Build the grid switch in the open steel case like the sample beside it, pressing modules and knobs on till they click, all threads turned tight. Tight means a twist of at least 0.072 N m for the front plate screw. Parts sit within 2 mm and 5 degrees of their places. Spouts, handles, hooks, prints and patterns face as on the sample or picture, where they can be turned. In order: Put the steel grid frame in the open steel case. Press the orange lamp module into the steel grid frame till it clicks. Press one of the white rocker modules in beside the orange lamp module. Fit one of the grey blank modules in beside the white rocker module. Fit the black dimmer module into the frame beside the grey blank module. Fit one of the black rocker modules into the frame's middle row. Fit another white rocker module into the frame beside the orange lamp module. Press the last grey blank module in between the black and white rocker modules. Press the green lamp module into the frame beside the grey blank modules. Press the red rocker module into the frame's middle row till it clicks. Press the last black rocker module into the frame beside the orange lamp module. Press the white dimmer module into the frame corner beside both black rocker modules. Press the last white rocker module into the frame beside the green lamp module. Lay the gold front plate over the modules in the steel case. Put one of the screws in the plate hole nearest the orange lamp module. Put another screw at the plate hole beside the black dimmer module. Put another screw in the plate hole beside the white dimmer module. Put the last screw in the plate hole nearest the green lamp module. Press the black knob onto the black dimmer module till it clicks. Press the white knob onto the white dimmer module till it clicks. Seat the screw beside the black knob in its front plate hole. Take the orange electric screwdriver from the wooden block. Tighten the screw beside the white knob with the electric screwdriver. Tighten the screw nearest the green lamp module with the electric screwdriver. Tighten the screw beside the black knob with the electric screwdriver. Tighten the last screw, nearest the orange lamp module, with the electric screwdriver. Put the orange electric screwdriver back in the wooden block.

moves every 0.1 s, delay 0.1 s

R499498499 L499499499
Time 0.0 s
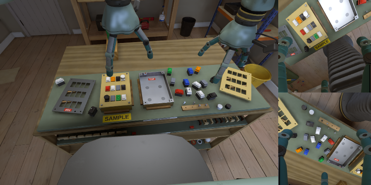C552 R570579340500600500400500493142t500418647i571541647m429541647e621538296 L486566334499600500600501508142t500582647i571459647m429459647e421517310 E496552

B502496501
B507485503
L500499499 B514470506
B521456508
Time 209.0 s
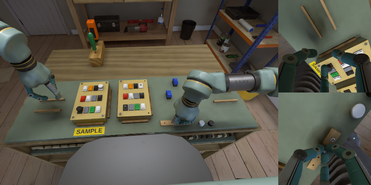C552 R543634312500600499507499400006t500490647i510505647m490506647e612566305 L410607327500600500493500600037t500527646i523486647m477487647e365545273 E496552

Rt500508496i491495494m510494494
hold
R501496499
R500485499
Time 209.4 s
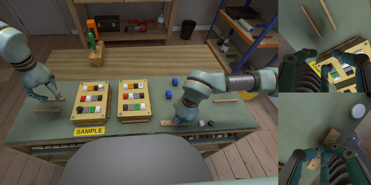C552 R543634312500600499507499400004t500491647i509505646m491505647e612566305 L410607327500600500493500600037t500527646i523486647m477486647e365545273 E496552

R500471499t500508496
R499455501
R497447505
R487453519500502500500
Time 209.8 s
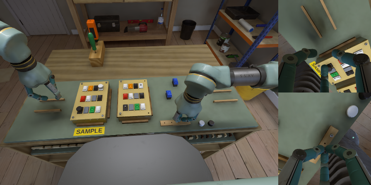C552 R542623313500600500507500400004t500491647i509505646m491505646e612560306 L410607327500600500493500600037t500527646i523486647m477486647e365545273 E496552

R475466535500504500500
R465481550500506500500
R459490558500507500500
R457495562500508500500
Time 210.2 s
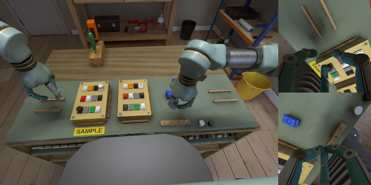C552 R534615325500600499502499400004t500491647i509505646m491505646e603555313 L410607327500600500493500600037t500527646i523486647m477486647e365545273 E496552

R456498563501508500500
R456499563501508500500
R456499563501507500500
R456499563501507500500
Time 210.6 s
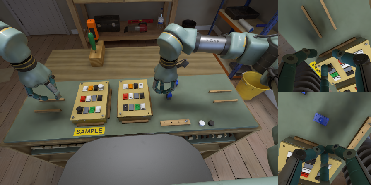C552 R520615344500600499494499400004t500491647i509505646m491505646e587554321 L410607327500600500493500600037t500527646i523486647m477486647e365545273 E496552

R458499561501507500500
R464504553501506500500
R472509542501505500500
R483517526
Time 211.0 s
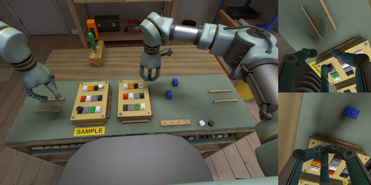C552 R508616361501600499488499401004t500491647i509505646m491505646e569554326 L410607327500600500493500600037t500527646i523486647m477486647e366545272 E496552

R491521514
R497517505
hold
hold
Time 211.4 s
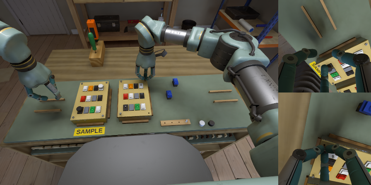C552 R506622365501600499486499401004t500491647i509505646m491505646e565557327 L410607327500600500493500600037t500527646i523486647m477486647e366545272 E496552

hold
hold
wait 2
R502499499
R502498499
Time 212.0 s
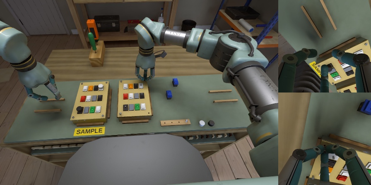C552 R506622365500600500486500401004t500491647i509505646m491505646e565557327 L410607327500600500493500600037t500527646i523486647m477486647e366545272 E496552

hold
R502498499
hold
hold
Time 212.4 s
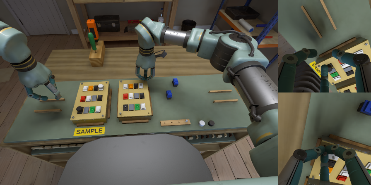C552 R506622365500600500486500401000t500493646i507504645m493504645e565557327 L410607327500600500493500600037t500527646i523486647m477486647e366545272 E496552

R501502499
R501506499
R501507500
hold
R501503499
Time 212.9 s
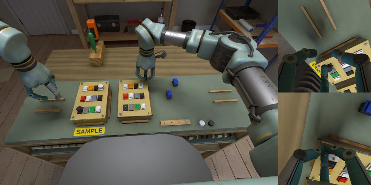C552 R506623366500600500486500401000t500493646i507504645m493504645e565558327 L410607327500600500493500600037t500527646i523486647m477486647e366545272 E496552

R501503499
R501503498
hold
R501501499
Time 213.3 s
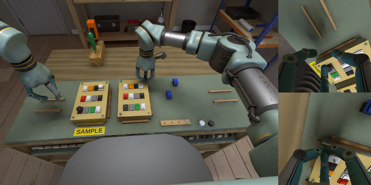C552 R506625366500600500486500401000t500493646i507504645m493504645e565559327 L410607327500600500493500600037t500527646i523486647m477486647e366545272 E496552

R501500499
hold
hold
hold
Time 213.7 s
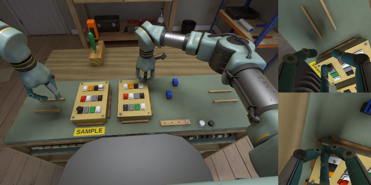C552 R506625366500600500486500401000t500493646i507504645m493504645e564559327 L410607327500600500493500600037t500527646i523486647m477486647e366545272 E496552

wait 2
Rt500504498i494497497m506497497
Rt500501499i498499499m502499499
Rt500499500i501500500m499500500
Rt500498500i502501500m498501500
Rt500497500i503502500m497502500
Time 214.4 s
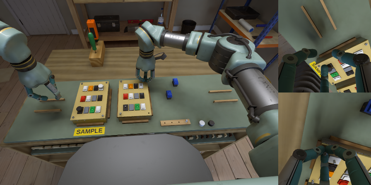C552 R506625366500600500486500401002t500492646i509505646m492504646e564559327 L410607327500600500493500600037t500527646i523486647m477486647e366545272 E496552

Rt500495500i504502500m496502500
Rt500490501i507504501m493504501
Rt500490501m493504501
Rm494504501
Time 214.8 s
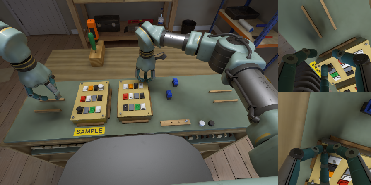C552 R506625366500600500486500401015t500484646i514508646m487507646e564559327 L410607327500600500493500600037t500527646i523486647m477486647e366545272 E496552

Rt500498500i503502501m495503501
Ri503502501m496503501
hold
hold
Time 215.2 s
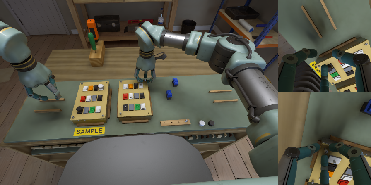C552 R506625366500600500486500401025t500480647i517510647m482510646e564559327 L410607327500600500493500600037t500527646i523486647m477487647e366545273 E496552

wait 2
R501498499
R501495499
R501489499
R501483499
R501479498i499499500m501499500
R501479498
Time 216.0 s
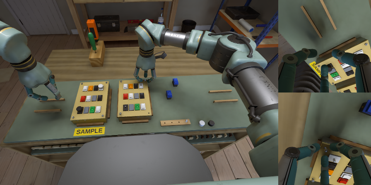C552 R506622366501600500486500401026t500480647i518511647m481511647e565557327 L410607327500600500493500600037t500527646i523486647m477487647e366545272 E496552

R501483499
R501490499
hold
hold
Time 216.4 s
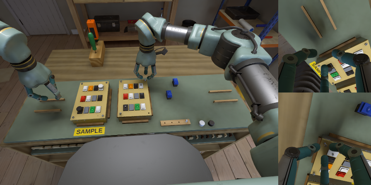C552 R506618366500600500486500401024t500480647i517510647m482510647e565554327 L410607327500600500493500600037t500527646i523486647m477486647e366545272 E496552

hold
R501507498t500499500i501501500
R501515497
R501520497
R501519497
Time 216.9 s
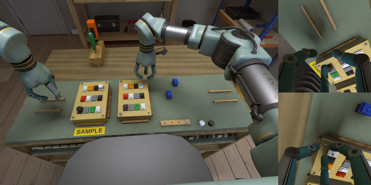C552 R506620365500600500486500401025t500479647i518510647m482510647e565557327 L410607327500600500493500600037t500527646i523486647m477486647e366545272 E496552

R501513498
hold
hold
Rt500504500i496497500m504498500
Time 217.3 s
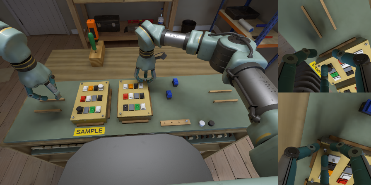C552 R506624365500600500486500401026t500479647i518511647m482510647e565559327 L410607327500600500493500600037t500527646i523486647m477486647e366545272 E496552

Rt500505500i495497500m505497500
Rt500505500i495497500m505497500
Rt500505500i495497500m505497500
Rt500505500i495497500m505497500
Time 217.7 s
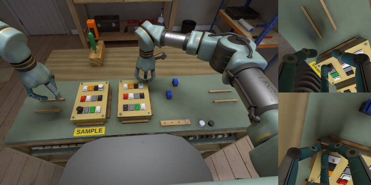C552 R506625365500600500486500401015t500484647i513508647m487508647e565559327 L410607327500600500493500600037t500527646i523486647m477486647e366545272 E496552

Rt500505500i495497500m505497500
Rt500505500i494497499m505497499
Rt500501500i498499499m502499499
Rt500503498i494496496m506497496
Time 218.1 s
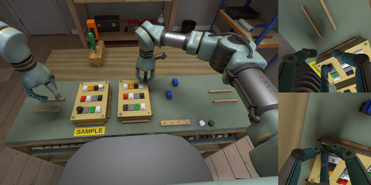C552 R506625365500600500486500401006t500489647i509506648m491505648e565559327 L410607327500600500493500600037t500527646i523486647m477486647e366545272 E496552

Rt500507496i490494494m510494494
hold
Rt500507496
hold
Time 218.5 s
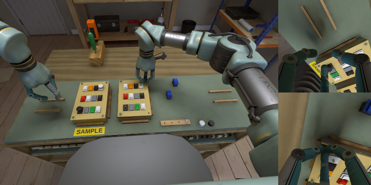C552 R506625365500600500486500401004t500489647i509505647m492505646e565559327 L410607327500600500493500600037t500527646i523486647m477486647e366545272 E496552

hold
hold
hold
hold
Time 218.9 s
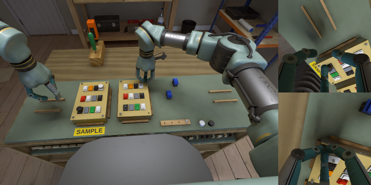C552 R506625365500600500486500401004t500489646i509505647m492505646e565559327 L410607327500600500493500600037t500527646i523486647m477486647e366545272 E496552

R501497499
R501496499
hold
hold
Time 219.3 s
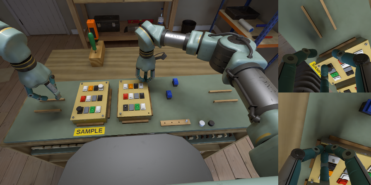C552 R506624365500600500486500401004t500490646i509505647m492505646e565559327 L410607327500600500493500600037t500527646i523486647m477486647e366545272 E496552

R501499499
R501500499
R501502499
Rt500505498i493496496m506496497
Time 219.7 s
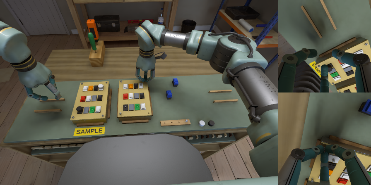C552 R506624365500600500486500401004t500490646i509505647m492505647e565559327 L410607327500600500493500600037t500527646i523486647m477486647e366545272 E496552

Rt500502499i498499499m502499499
R501500498t500499500i501500500m499500500
Rt500498500i502501500m498501500
Rt500497500i503502500m497502500
